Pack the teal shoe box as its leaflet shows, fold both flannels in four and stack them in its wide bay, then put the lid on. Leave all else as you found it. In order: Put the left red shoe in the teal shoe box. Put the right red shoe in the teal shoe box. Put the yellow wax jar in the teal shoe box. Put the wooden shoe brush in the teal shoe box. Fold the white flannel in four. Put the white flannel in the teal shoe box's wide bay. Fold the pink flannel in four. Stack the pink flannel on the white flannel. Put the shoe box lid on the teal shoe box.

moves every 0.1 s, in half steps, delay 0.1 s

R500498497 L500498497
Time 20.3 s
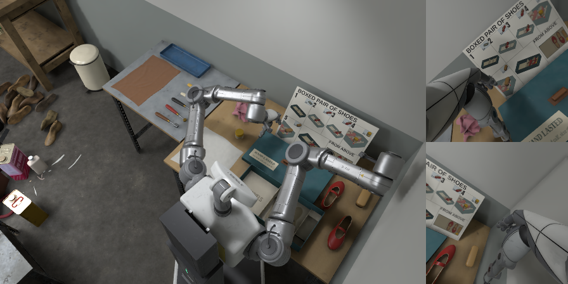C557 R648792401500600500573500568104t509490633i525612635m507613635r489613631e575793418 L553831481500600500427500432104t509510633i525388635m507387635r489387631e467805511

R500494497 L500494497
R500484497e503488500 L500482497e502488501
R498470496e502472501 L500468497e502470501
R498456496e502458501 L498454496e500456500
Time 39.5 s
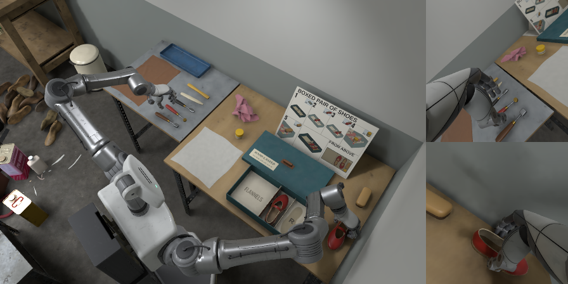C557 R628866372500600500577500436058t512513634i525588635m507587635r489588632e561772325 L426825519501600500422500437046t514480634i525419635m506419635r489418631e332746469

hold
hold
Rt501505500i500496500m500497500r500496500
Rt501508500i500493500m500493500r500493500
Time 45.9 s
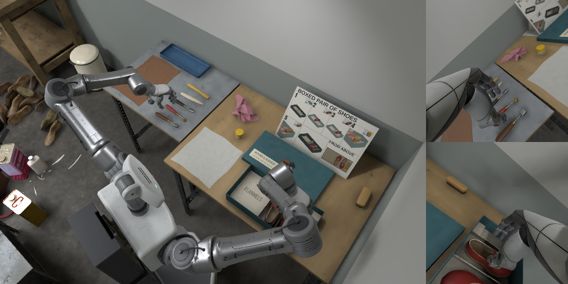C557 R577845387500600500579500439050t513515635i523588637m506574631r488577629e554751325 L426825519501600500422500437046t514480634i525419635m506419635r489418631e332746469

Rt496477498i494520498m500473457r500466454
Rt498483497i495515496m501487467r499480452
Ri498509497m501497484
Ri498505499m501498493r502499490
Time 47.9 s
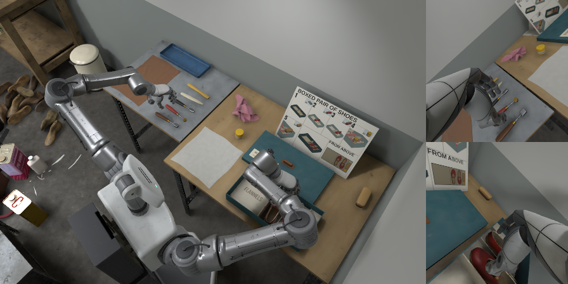C557 R564844409504599491594493468047t511507634i516593635m506547580r489543571e559769336 L426825520501600500422500437046t514480634i525419635m506419635r489418631e332746469

R434494613488452496500t500499500i500499500m500499500e464496608
R435494611488452496500t500501500i500499500
R434494613487452498500t500504500i500495500
R434494613487452498500t501516499i501484499m500500497r500501498e450502595
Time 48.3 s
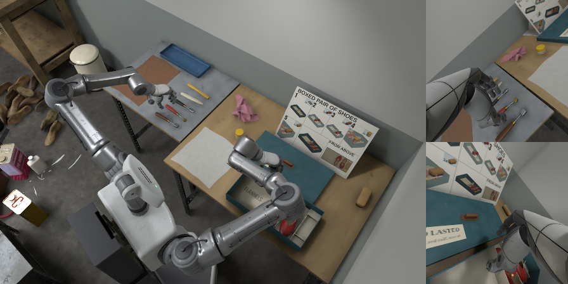C557 R548843436513597481599488508040t512511634i516588635m506546580r489543571e548768365 L426825520501600500422500437046t514480634i525419635m506419635r489418631e332746469

R434494613488452496500t500499500i500501500m500501500r500500501e445502591
R433494610488452496500t499497500i500504500r500500501e442500581
R433494610490452497500t499495500e438502576
R434494613488450499500t500499500i500503500e435510574
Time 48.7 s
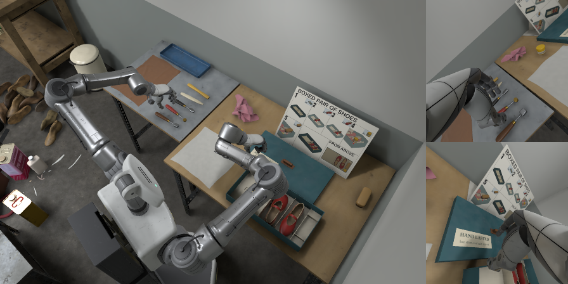C557 R535842457522595477591489539038t512513634i516587635m506547580r489543571e538768379 L426825520500600500422500437046t514480634i525419635m506419635r489418631e332745469

R434494613488450499500e432514571
R435494611490452497500e427514568
R435492611490452497500e422516564
R436494607490452497500e421524559
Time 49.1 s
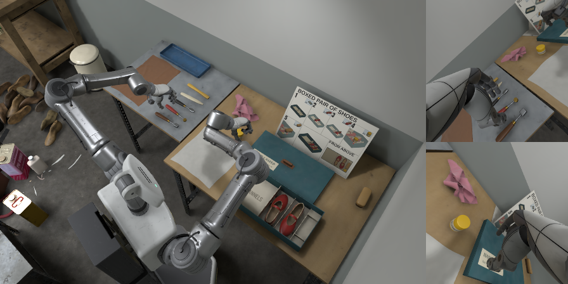C557 R519841485533591476568495573039t512513634i516589635m506547580r489543572e518771398 L426825520500600500422500437046t514480634i525419635m506419635r489418631e332745469

R440494600491454496500e422530551
R448494586492460497500e425528544
R463494563496470499500e445528531
R477494538500482500500e466528519
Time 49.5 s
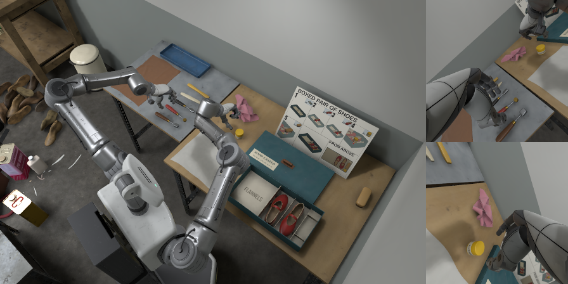C557 R507841504542588479545501589039t512513634i516589635m506547580r489543572e503776407 L425825520501600500422501437046t514480634i525419635m506419635r489418631e332746469

R494496515503492500500
R502498501
hold
hold
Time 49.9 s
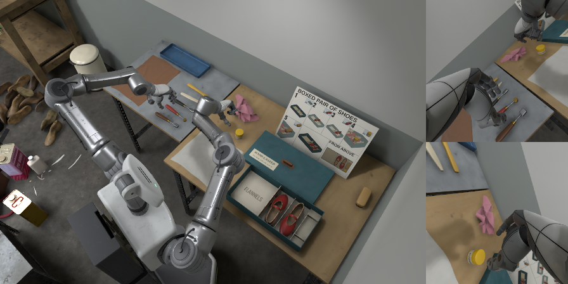C557 R506841506542588481542500591039t512513634i516589635m506547580r489543572e501778408 L426825519501600500422500437046t514480634i525419635m506419635r489418631e332746469

R512524491
R525550484
R532564481
R533564482500500500500
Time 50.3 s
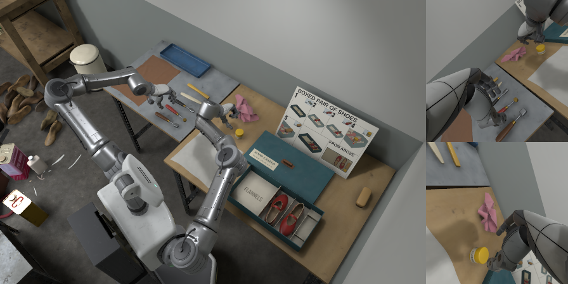C557 R510849504542589481542500591039t512513634i516589635m506547580r489543572e505783407 L426825520501600500422501437046t514480634i525419635m506419635r489418631e332746469

R528556483
R522546484
R518536486e506522495
R514528488e502514497
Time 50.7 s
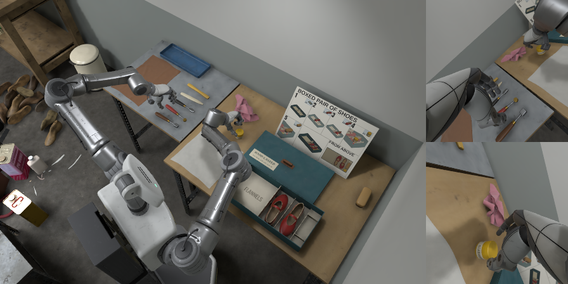C557 R516861502542588481542500591039t512513634i516589635m506547580r489543572e509789405 L426825520501600500422500437046t514480634i525419635m506419635r489418631e332745469

R508514493
hold
hold
hold
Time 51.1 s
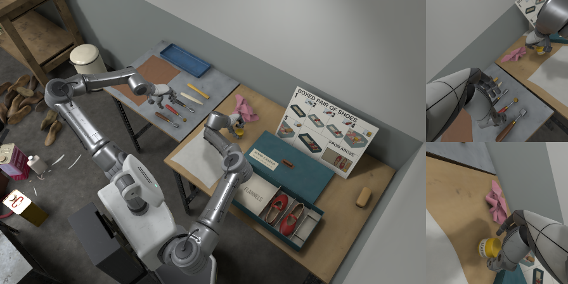C557 R517863501542588481542500591039t512513634i516589635m506547580r489543572e509790405 L426825520501600500422501437046t514480634i525419635m506419635r489418631e332746469

Rt500501500i500498500
Rt501504500i500495500
Rt501508500i500492500
Rt502509500i500490500
Rt501508500i500489500
Rt501508500i500488500
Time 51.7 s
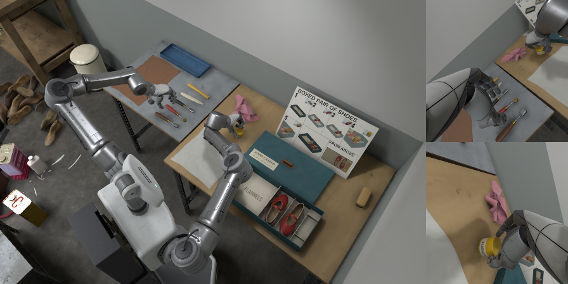C557 R517863501542589481542500591026t514521634i516579636m506547580r489543572e509790405 L426825519501600500422500437046t514480634i525419635m506419635r489418631e332746469

Rt499499500i500497500
Rt500506499i501492498m500500498r500500498
Rt501513497i502486496m500500496r500500497
Rt501517496i502485496r500500497
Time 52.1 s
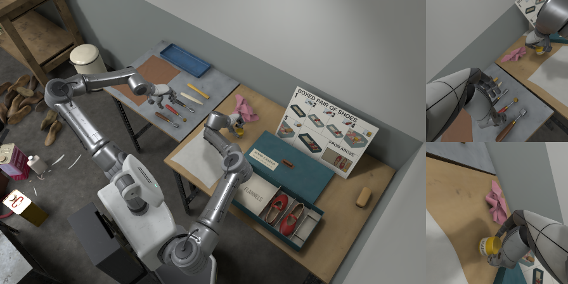C557 R517863501542589481542500591025t514521634i517576636m506547579r489543571e509790405 L426825519501600500422500437046t514480634i525419635m506419635r489418631e332746469

R500492497t502520496i502483496m500500497r500500497
R500466497t502519496m500500497r500500497
R501432496t501519496m500500497r500500497
R504400488500502500500t502518496i502482495m500500497r500500497
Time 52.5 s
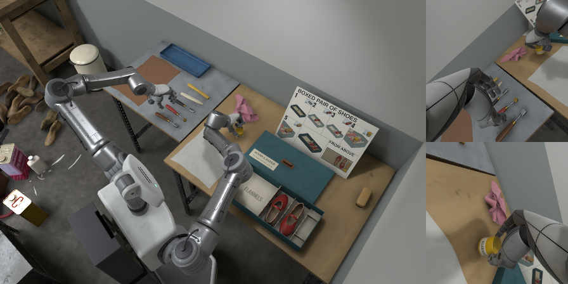C557 R517858501542588481542500591023t514522634i517576636m507548575r490544567e510786404 L426825520501600500422500437046t514480634i525419635m506419635r489418631e332746469

R508386476500504500500t502518496m500500497r500501497e518428486
R520406443500512500500t502518496m500500497r500501497e537428470
R535440409499520502500t501518497m500500497r500501497e559442451
R544476388499524502500t501518497m500500497e568458439
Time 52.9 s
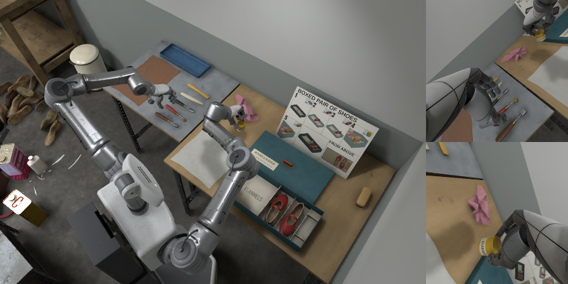C557 R520838493541589479547499588023t514522634i517575635m507548571r489544563e520771397 L425825519501600500422500437046t514480634i525419635m506419635r489418631e332746469

R548494379497526500500t502518497m500501497r500501498e567472437
R546504377497526500500t502519496e561482438
R545506379497526500500t502519496r499502499e558486436
R546506377497526500500t502519496e555490433
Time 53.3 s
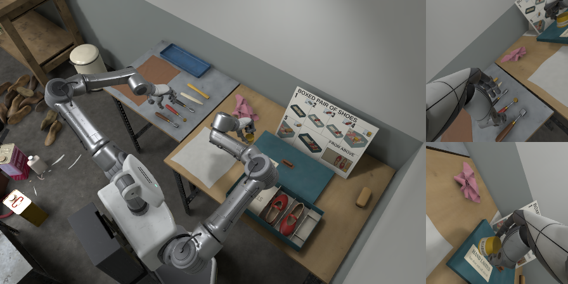C557 R530837468537589473562498579024t514522634i517575635m507549568r489546560e535765382 L426825519501600500422500437046t514480634i525419635m506419635r489418631e332746469

R548506376497528500500t502518496e550488430
R548506376497528500500t502519496e545490429
R548506376496526499500t502519496e542492427
R546506377496526502500t502518496e540494423
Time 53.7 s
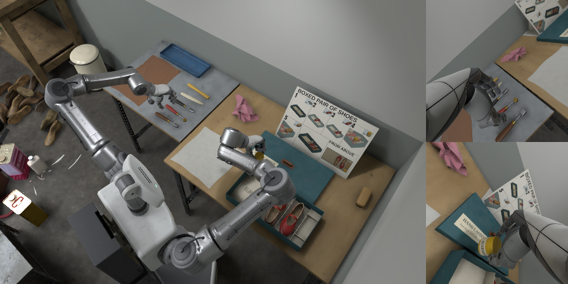C557 R540838443531589467575498566024t514522634i517575635m507549567r489547560e546762365 L426825519501600500422501437046t514480634i525419635m506419635r489418631e332746469

R548506376496528502500t502518496e538494416
R549506377497528500500t502518496e532496417
R546506377497526500500t502518496e528496411
R546506377497526500500t502518496e525496406
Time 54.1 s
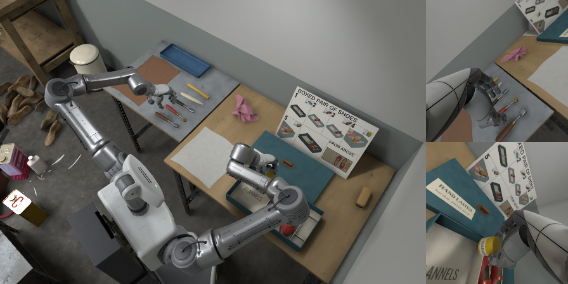C557 R551840417524589461586499551024t514522634i517575635m507549567r489547560e554761345 L426825519501600500422500437046t514480634i525419635m506419635r489418631e332746469

R548506376497526500500t502518496e518502409
R549506374498526499500t502518496e515502399
R548506376498526499500t502518496e508502402
R548506376497526500500t502518496e502502400
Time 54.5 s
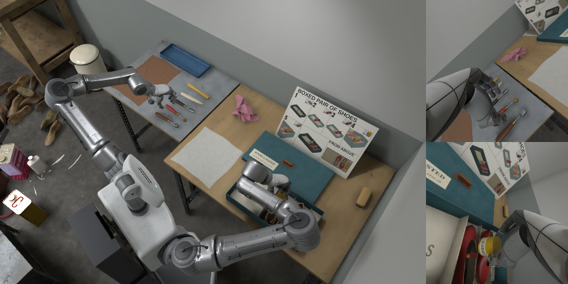C557 R560841394517589458593499536024t514522634i517575635m507549567r489547560e558761329 L426825519501600500422501437046t514480634i525419635m506419635r489418631e332746469

R545506379497526500500t502518496e497502400
R543506385497524500500t502519496e492502404
R539504397500522500500t502519496i502483496e486504418
R530504420500518500500t502518496
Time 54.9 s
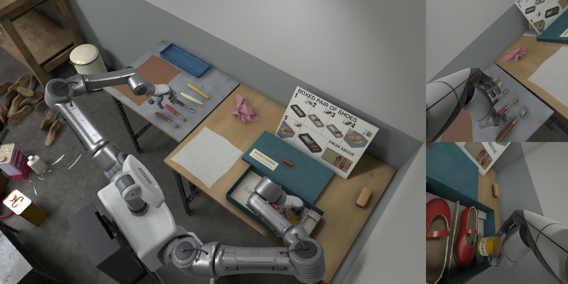C557 R570842369509589455598500519024t514522634i517575635m507549567r489547560e557761307 L426825519501600500422501437046t514480634i525419635m506419635r489418631e332746469

R518502446498512499500t502518496
R510500473t502519496
Rt502519496
Rt502518496
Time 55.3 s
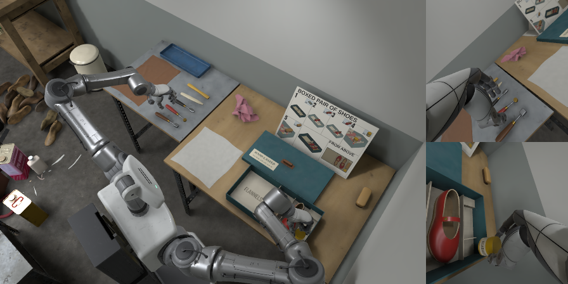C557 R574843357505589454600500509024t514522634i517576636m507549567r489547560e555762296 L426825519501600500422501437046t514480634i525419635m506419635r489418631e332746469

Rt502518496
R500502497t502518496
R501520498500498500500t502518496
R504542498
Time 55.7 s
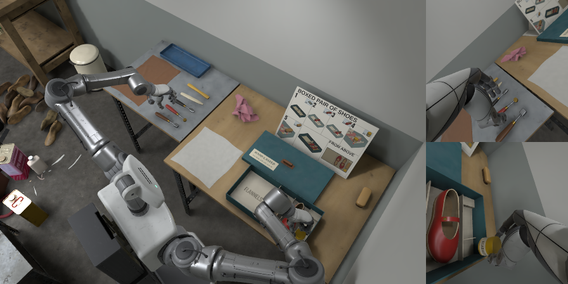C557 R575844357505588454600499510024t514522634i517576636m507549567r489547560e556763296 L426825519501600500422501437046t514480634i525419635m506419635r489418631e332746469

R504554498500498500500
R501554498
R498544499e509520514
R498534499
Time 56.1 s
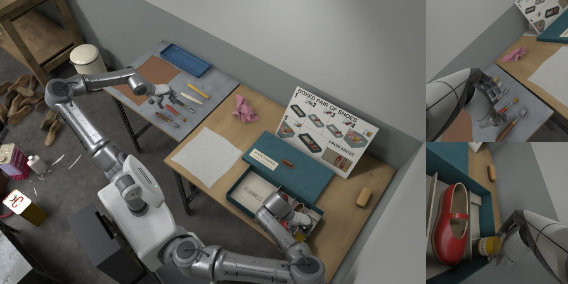C557 R575854357505588453599500511024t514522634i517576636m507549567r489547560e558768299 L426825519501600500422500437046t514480634i525419635m506419635r489418631e332746469

R500528497
R500522497
R500512497
hold
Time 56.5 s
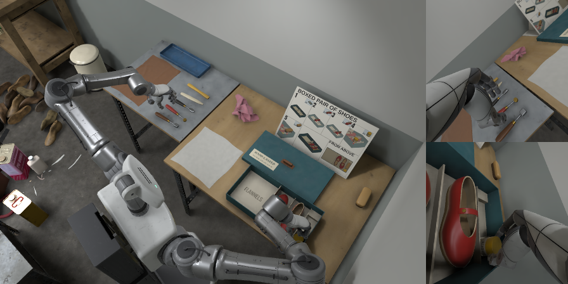C557 R575860357505588453599500511024t514522634i517575636m507549567r489547560e559771301 L426825519501600500422501437046t514480634i525419635m506419635r489418631e332746469

hold
R498500499t502514498i501487497
Rt500505499i500496499
Rt500499500i500501500
R500498497
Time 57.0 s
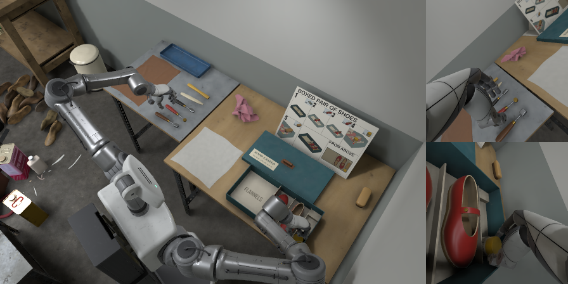C557 R575861357505588454599500511025t514521634i517576636m507549567r489547560e559771301 L426825519501600500422500437046t514480634i525419635m506419635r489418631e332746469

Rt500499500
Rt500498500i500501500
Rt499497500i500503500
Rt499496500
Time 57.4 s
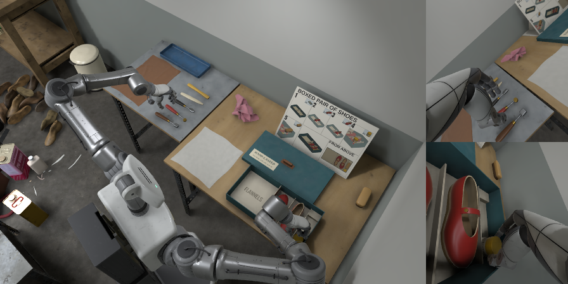C557 R575861357505588454599500511026t514521634i517577636m507549567r489547560e559771301 L426825519501600500422500437046t514480634i525419635m506419635r489418631e332746469

Ri500504500
Rt499496500
R500496497t499495500i500504500
R500478497
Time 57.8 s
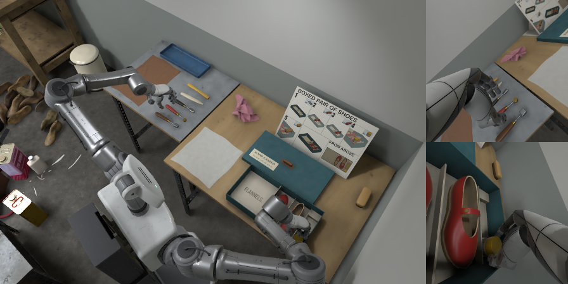C557 R575861357505588454599500511027t514520634i517577635m507549567r489547560e559771301 L426825519501600500422500437046t514480634i525419635m506419635r489418631e332746469

R500458497t499495500i499504500
R500444497
R498438499t500501500i499501500m500498513r501497511
R498448499t501508500i500495500m500498512r501497510e490470493
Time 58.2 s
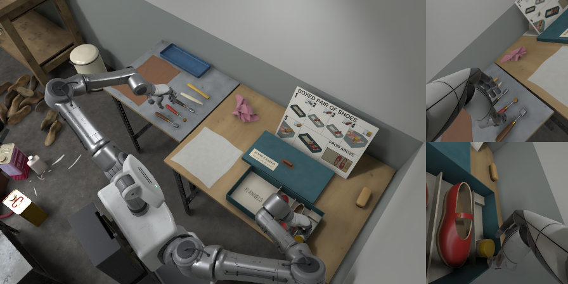C557 R575852357506588454599499511033t513515634i517581635m507548568r489547560e557766297 L426825519501600500422500437046t514480634i525419635m506419635r489418631e332746469

R501462498t501514499i501489499m500500506r500498506e492476497
R500478500t500502500i499501500m500501503r500500503
Rt500498500
R500498497
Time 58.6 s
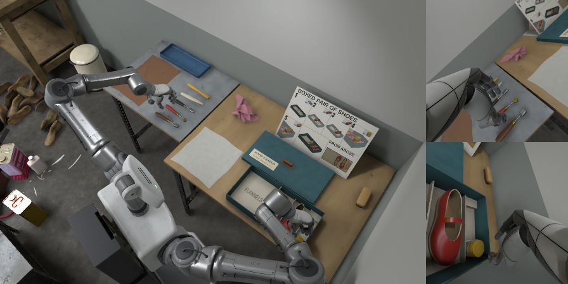C557 R575845357505588454599500511022t514524634i517577635m507547579r489544570e556763296 L426825519501600500422500437046t514480634i525419635m506419635r489418631e332746469

Ri500502500
hold
Rt499497501i501505501m500500503r500499501
Rt498487502i501513502m499503521r500498514
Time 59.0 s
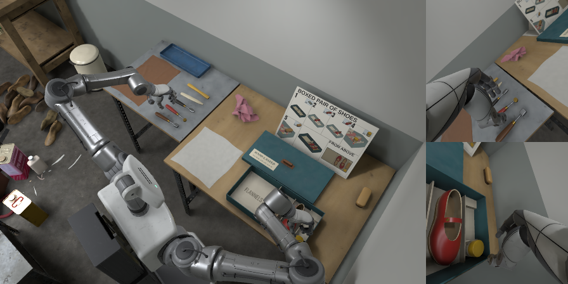C557 R575845357505588454599500511027t514521634i516581635m507547580r489544571e556763296 L426825519501600500422500437046t514480634i525419635m506419635r489418631e332746469

Rt497481502i503523501m498524545r498511542
Rt496474499i506524499m499557549r498542557
Ri507517498m499554531r498567543
Rt498489497i505509498m502535509r500558517
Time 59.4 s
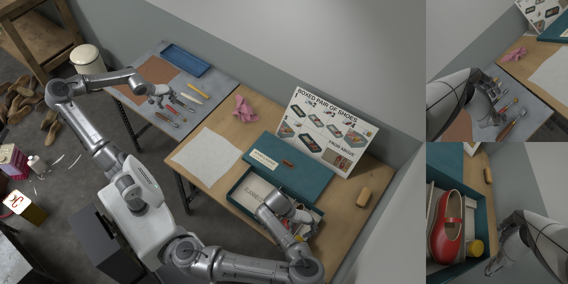C557 R575845357505588454599500511083t510496635i521607636m505584633r487567625e556763296 L426825519501600500422500437046t514480634i525419635m506419635r489418631e332746469

Rm502517500r502531500
Rm501510500r501511498
hold
R503498500t501504501i500499500m500498500r500498500
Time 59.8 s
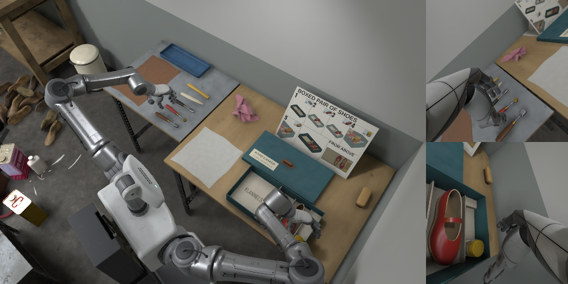C557 R575845357505588454599500511104t509490633i524613635m506612635r488613631e556763296 L426825519501600500422500437046t514480634i525419635m506419635r489418631e332746469

R522496511508506496500t501508501i500495501m500492500r500494500
R549494524516514489500t502510501i500492501m500489500r500491500
R579494538522522484500t502511500i500490500m500489500r500490500
R596494549528528479500t502510500i500490500m500489500r500489500e513516540
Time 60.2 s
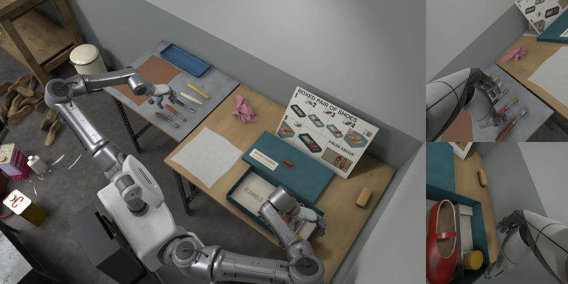C557 R585844363507592462600493501085t510501634i524603636m506601635r488604631e557764299 L426825519501600500422501437046t514480634i525419635m506419635r489418631e332746469

R604492555531530475500t502510500i501490500m500489500r500489500e514516545
R604490555531530475500t502510500i501490500m500489500r500489500e513518550
R605490553532530474500t501504500i500490500m500495500r500495500e514526555
R605492553532530474500t501503500i500497500m500496500r500495500e513530560
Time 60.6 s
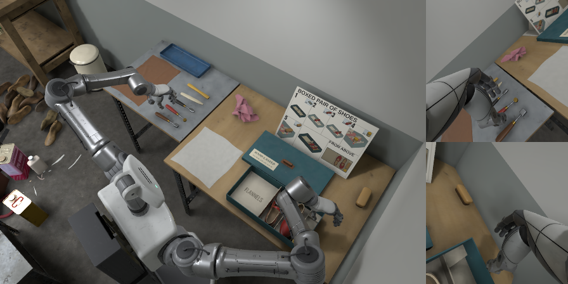C557 R608843376515597480595480475061t512512634i525590636m506588635r488591631e559768309 L426825519501600500422500437046t514480634i525419635m506419635r489418631e332746469

R604494555532530474500t500503500i500497500r500497500
R602492554532530474500t500503500
R596492552529528474500t500499500i500499500
R585494546527526477500t500501500i500499500e502538574
